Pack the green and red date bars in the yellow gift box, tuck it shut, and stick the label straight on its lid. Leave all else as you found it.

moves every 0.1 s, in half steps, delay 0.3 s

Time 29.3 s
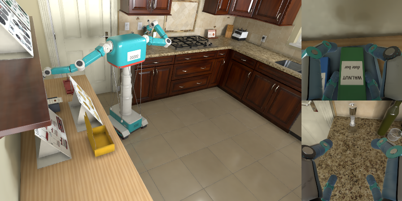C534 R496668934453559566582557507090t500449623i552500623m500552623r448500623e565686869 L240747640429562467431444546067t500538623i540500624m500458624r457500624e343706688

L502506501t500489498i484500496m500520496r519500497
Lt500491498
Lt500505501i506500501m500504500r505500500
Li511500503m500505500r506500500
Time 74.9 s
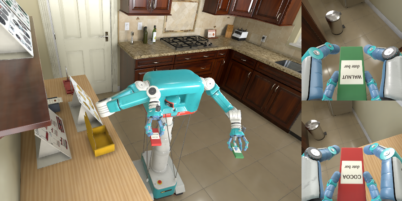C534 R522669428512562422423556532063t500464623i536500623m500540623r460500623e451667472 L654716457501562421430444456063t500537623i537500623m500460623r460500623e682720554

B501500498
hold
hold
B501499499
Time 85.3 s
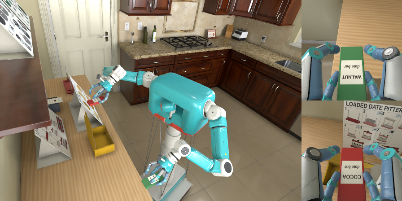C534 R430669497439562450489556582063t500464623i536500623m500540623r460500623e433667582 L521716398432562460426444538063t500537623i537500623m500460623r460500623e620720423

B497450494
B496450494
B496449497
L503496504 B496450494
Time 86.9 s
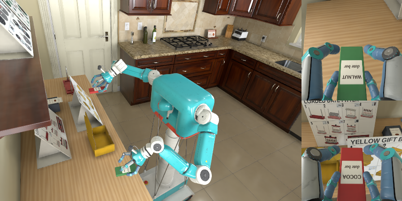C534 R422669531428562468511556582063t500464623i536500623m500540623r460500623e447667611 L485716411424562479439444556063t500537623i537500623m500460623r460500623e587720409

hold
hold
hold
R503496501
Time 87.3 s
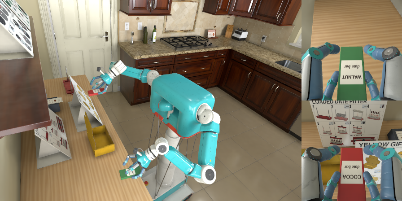C534 R423669526429562465508556583063t500464623i536500623m500540623r460500623e445667607 L490716409425562476437444554063t500537623i537500623m500460623r460500623e592720410

hold
hold
B500500500 E501500
E515500
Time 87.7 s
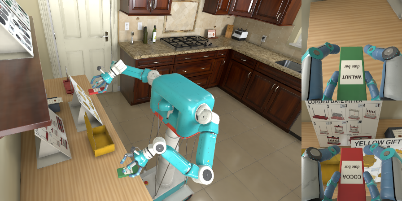C534 R423668528429561466509556582063t500464623i536500623m500540623r460500623e446667609 L488716410425562477438444555063t500537623i537500623m500460623r460500623e589720410

R500498500 L498500501 E543500
R503496514500502500500 L494496507500502500500 E577501
L499492511 E607502
R502496500 L502496501500500500500 E625502
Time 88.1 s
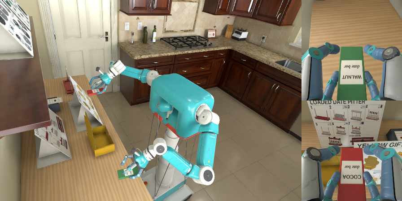C534 R421669526429562466509555583063t500464623i536500623m500540623r460500623e445667608 L487717408425562477437444554063t500537623i537500623m500460623r460500623e589720409

R499498492500498500500 L504500496 E627502
R500498496 E614502
L506494503 E587502
R504496499 L506494502 E552501
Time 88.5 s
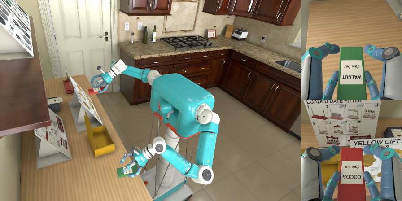C534 R422669528429562467510556583063t500464623i536500623m500540623r460500623e446667609 L487716410425562478438444555063t500537623i537500623m500460623r460500623e589720410

L504498500500498500500
L503498499
L502496501
hold
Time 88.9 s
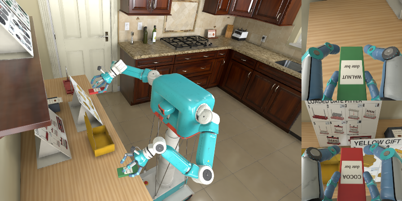C534 R423669528429562467509556583063t500464623i536500623m500540623r460500623e446667609 L488716410425562477438444555063t500537623i537500623m500460623r460500623e589720410

R502496501
hold
hold
hold
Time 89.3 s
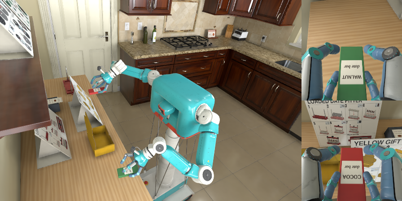C534 R423669528429562467509556583063t500464623i536500623m500540623r460500623e446667609 L488716410425562477438444555063t500537623i537500623m500460623r460500623e589720410

L479500536
L454504571501498498500
L445504584500496496500
L447504585500496496500
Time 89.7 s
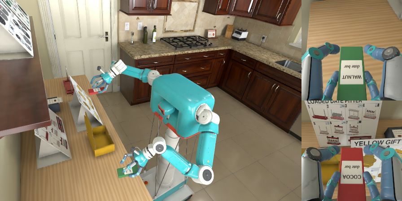C534 R423668528429562467509556583063t500464623i536500623m500540623r460500623e446667609 L486716413425562477438444555063t500537623i537500623m500460623r460500623e587720410

L449502586502498496500
L451500587502498496500e425480527
L451498587502496496500e426454513
L451498587502496496500e425438511
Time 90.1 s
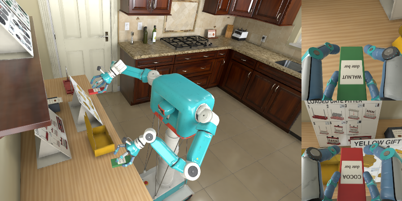C534 R423669528429562467509556583063t500464623i536500623m500540623r460500623e446667609 L474718431427564476435446553063t500537623i537500623m500460623r460500623e569721418

L452498585501494494500e421434518
L452500585502492492500e418430528
L448502584504492493500e421428540
L447506581505490491500e425430554
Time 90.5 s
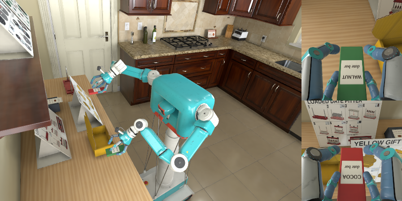C534 R423669528429562467509556583063t500464623i536500623m500540623r460500623e446667609 L463719450431568474431448550063t500537623i537500623m500460623r460500623e552709421

L445512577505490491500e429438567
L440516577505490491500e435452583
L439518574505488491500e442456596
L445518568505490491500e456470599
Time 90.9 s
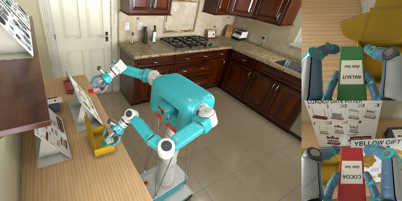C534 R423669528429562467509556583063t500464623i536500623m500540623r460500623e446667609 L451722468438573471424452543063t500537623i537500623m500460623r460500623e535694433

L468510540505494496500e477486562
L493502514
hold
hold
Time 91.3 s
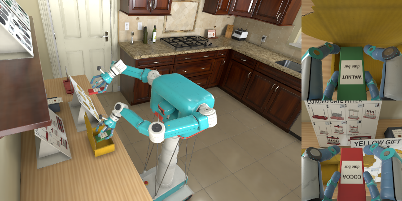C534 R422669528429562467510556583063t500464623i536500623m500540623r460500623e446667609 L439726481445578469418456535063t500537623i537500623m500460623r460500623e525687452

hold
L501496503
hold
L495516497501502498500
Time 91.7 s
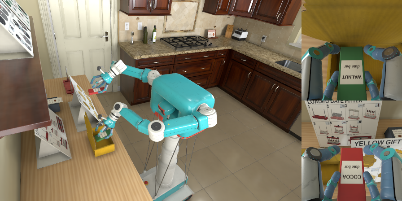C534 R423669528429562467509556583063t500464623i536500623m500540623r460500623e446667609 L439726481445578470418455535063t500537623i537500623m500460623r460500623e526687452

L480550492501504498500
L478574491501504498500
L489584495
L497570496e501522516
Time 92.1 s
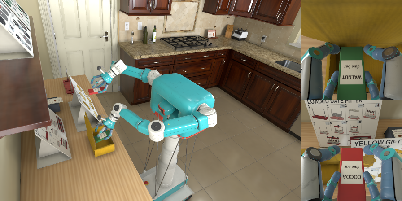C534 R423669528429562467509556583063t500464623i536500623m500540623r460500623e446667609 L437732480445578471418456536063t500537623i537500623m500460623r460500623e526689454

L500546500e501510512
L500524500t500509500i510500500m500530489r530500489
L502516501t500512500i512500500m500527491r527500491
L502508501m500526492r525500492
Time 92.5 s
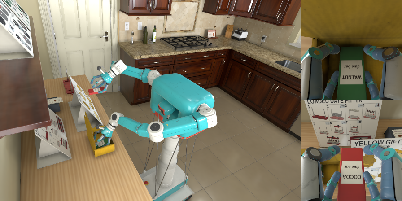C534 R423669528429562467509556583063t500464623i536500623m500540623r460500623e446667609 L435747479445579471418456537063t500537623i537500623m500460623r460500623e526694458

Lm500524493r524500493
Lm500523493r523500493
L502496501m500521494r521500494
L500494500m500520494r520500494
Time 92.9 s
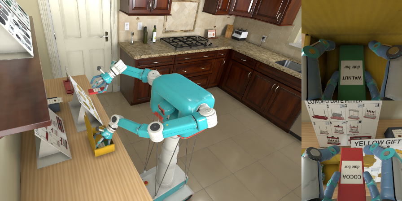C534 R423669528429562467509556583063t500464623i536500623m500540623r460500623e446667609 L435750479445578471418456537075t500548623i547500623m500460623r460500623e526695459

Lm500518495r519500495
L502494501t500502500i503500500m500515497r515500497
Lm500513497r514500497
Li502500500m500511498r512500498
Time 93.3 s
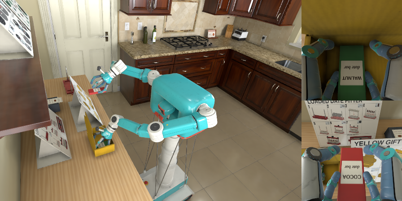C534 R423669528429562467509556583063t500464623i536500623m500540623r460500623e446667609 L435750479445579471418456537076t500549623i548500623m500460622r459500622e526695459

Lm500509499r510500499
Lm500508499r508500499
Lm500506499r507500499
Lm500504500r505500500
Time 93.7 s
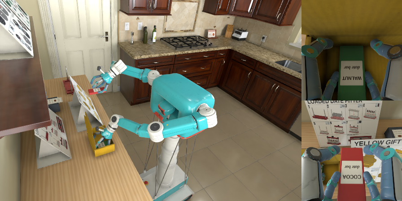C534 R423669528429562467509556583063t500464623i536500623m500540623r460500623e446667609 L435749479445579471418456537078t500550623i550500623m500459622r459500623e526695459

Lm500503500r503500500
Lm500501500r502500500
Lm500500501r501500500
Lm500498500r499500500
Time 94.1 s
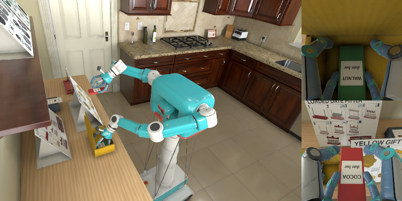C534 R423669528429562467509556583063t500464623i536500623m500540623r460500623e446667609 L435749479445579471418456537079t500550623i550500623m500458623r458500623e526695459

Lm500498500r498500500
Lm500497500r496500500
Lm500496500r496500500
Lm500495500r494500500
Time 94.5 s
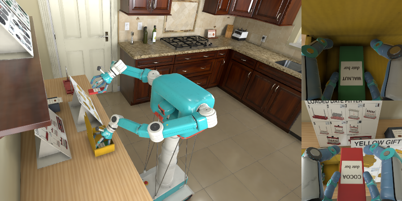C534 R423669528429562467509556583063t500464623i536500623m500540623r460500623e446667609 L435749479445579471418456537082t500550623i550500623m500455623r456500623e526695459

Lm500496500
Lm500497500
hold
hold
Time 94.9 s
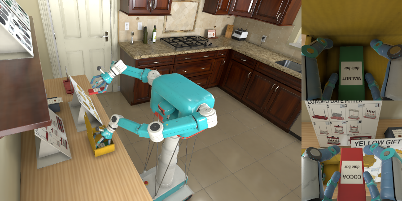C534 R423669528429562467509556583063t500464623i536500623m500540623r460500623e446667609 L435749479445579471418456537086t500550623i550500623m500451623r451500623e526695459

hold
hold
hold
hold
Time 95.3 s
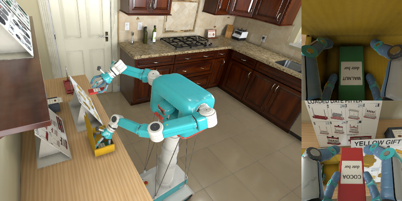C534 R423669528429562467509556583063t500464623i536500623m500540623r460500623e446667609 L435749479445579471418456537087t500550623i550500623m500450623r450500623e526695459

hold
L507454504t500494500i491500500m500508500r508500500
L512412502i489500500m500511500r510500500
L517404484498504504500i495500500m500506500r505500500
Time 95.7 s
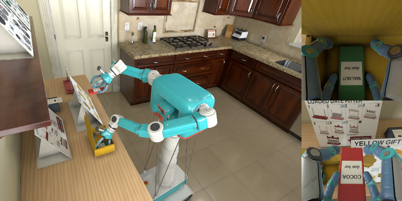C534 R423669528429562467509556583063t500464623i536500623m500540623r460500623e446667609 L435749479445579471418456537087t500550623i550500623m500450623r450500623e526695459

L521424464496510507500t500496500i495500500m500505500r505500500
L525464439495516511500t500495500
L529506427494518512500t500498500i499500500m500501500r501500500
L523540447495512509500t500496500i494500499m500507499r506500499
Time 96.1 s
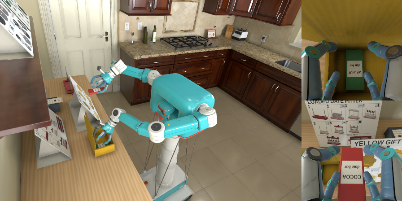C534 R423669528429562467509556583063t500464623i536500623m500540623r460500623e446667609 L438732476442577472421454540073t500544623i542500623m500458623r457500623e527687446

L513556475498506504500t500498500i499500500m500501500r501500500
L509544487t500495500i493500499m500507499r507500499
L511522479t500499500i502500500m500498500r499500500
L516508472t500501500
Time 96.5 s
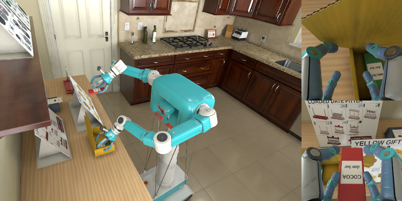C534 R423669528429562467509556583063t500464623i536500623m500540623r460500623e446667609 L443738464435572476428451549065t500540623i538500623m500462623r462500623e535692433

L520502465t500502500
L526498455500502500500r498500500
L531496444500506500500
L533498436500510500500r499500500
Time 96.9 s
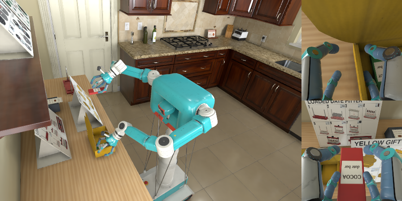C534 R423669528429562467509556583063t500464623i536500623m500540623r460500623e446667609 L446742458435572476428451549065t500539623i539500623m500461623r461500623e538694428

R506500496 L534498434500512500500
R516524474501498498500 L537496433500510500500r500500501
R526548446503498495500e484514452 L536496435500510500500
R530558432504498493500e485506443 L529498443500510500500
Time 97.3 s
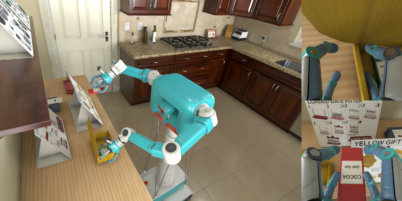C534 R423669528429562467509556583063t500464623i536500623m500540623r460500623e446667609 L452742445433572480431451553066t500540623i540500623m500460623r459500623e548693416

R532558433503498495500 L522492457500508500500r502500500
R532558438503498495500e491518435 L511458488
R531558435503498495500e494508438 L506422510500504500500
R531558435503498495500 L520408513499508502500
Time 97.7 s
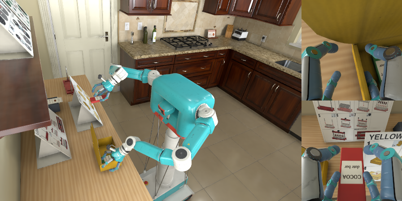C534 R429682514432566467510553584063t500464623i536500623m500540623r460500623e443670596 L459741433432572485435451558066t500540623i540500623m500460623r459500624e558690408

R534558434502498492500 L535410498499510506500
R531560435504498493500 L534424473498512508500
R529558434503498495500 L519430449498516508500
R531558435503498495500 L502446431498518508500
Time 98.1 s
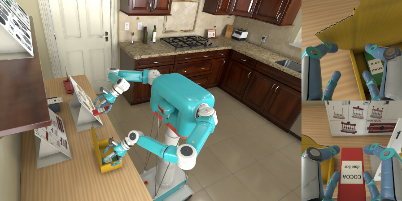C534 R436695499436570468512551585063t500464623i536500623m500540623r460500623e442674581 L463724434430570488439449561066t500540623i540500623m500460623r460500623e563680403

R533558436503496495500 L490464418500518509500
R532558433503496495500 L476482416501518507500
R532558433504498493500 L463500420501518507500
R531558435504498493500 L446522439501516507500
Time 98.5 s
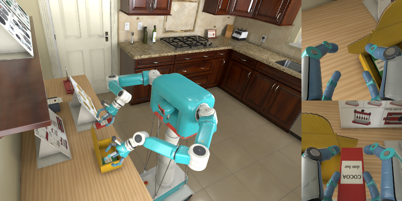C534 R442709485440573468513548587063t500464623i536500623m500540623r460500623e445682566 L464712419424565497451447569066t500540623i540500623m500460623r461500623e573673398

R528554440501498494500 L442538464500512504500
R518532464 L463526485
R507508490500498500500 L490508497
hold
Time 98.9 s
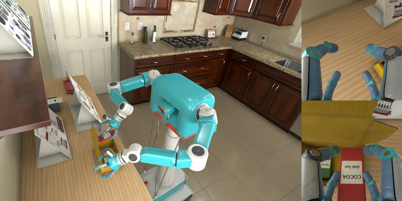C534 R449723470444577470514545588063t500464623i536500623m500540623r460500623e451688553 L452716405421561506462444573066t500540623i540500623m500460623r461500623e567677401

L504496502
hold
hold
hold
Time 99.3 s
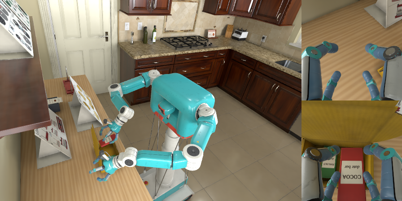C534 R450724468445577469513545588063t500464623i536500623m500540623r460500623e452689552 L451718405421561506462444574066t500540623i540500623m500460623r461500623e566678401

R503494504
hold
R502496501
hold
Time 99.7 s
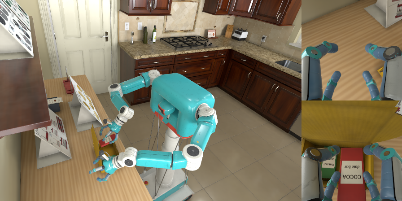C534 R449724469445577469513545588063t500464623i536500623m500540623r460500623e452689552 L451718405421561506462444574066t500540623i540500623m500460623r461500623e565678402

hold
hold
R487530486501506498500
R473564475502512496500
R479582480
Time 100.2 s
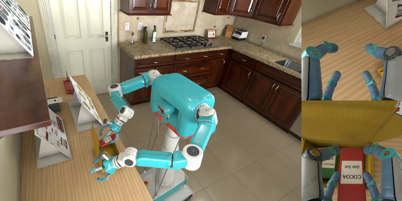C534 R449724469445577469513545588063t500464623i536500623m500540623r460500623e452689552 L451718405421561506462444574066t500540623i540500623m500460623r461500623e565678401

R492582494
R499562502
R502536501t500495500i505500500m500465487r534500487
R502520501t500488500i512500500m500472491r528500491
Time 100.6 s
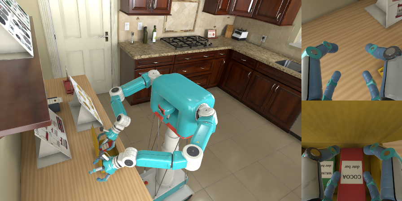C534 R445742465445579473519543588063t500464623i536500623m500540623r460500623e456696549 L451718405421561506462444574066t500540623i540500623m500460623r461500623e565678402

R502512501m500474491r526500491
R500504500m500475492r525500492
Ri504500500m500476493r523500493
Rm500477494r521500494
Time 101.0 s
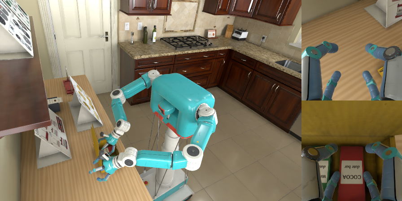C534 R445748464444579473519544588073t500454623i545500623m500540623r460500623e457699549 L451718405421561506462444574066t500540623i540500623m500460623r461500623e565678402

R501494503m500479494r520500495
Rm500480495r518500495
R500494500t500498500i501500500m500482495r516500496
Ri502500500m500485497r513500497
Rt500498500m500487497r512500498
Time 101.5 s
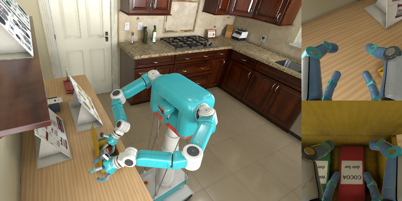C534 R445748464444579473519544588076t500452623i548500623m500541623r460500623e457699549 L451718405421561506462444574066t500540623i540500623m500460623r461500623e565678402

Rm500489498r510500499
Rm500491499r509500499
Rm500492499r507500499
Rm500494499r505500500
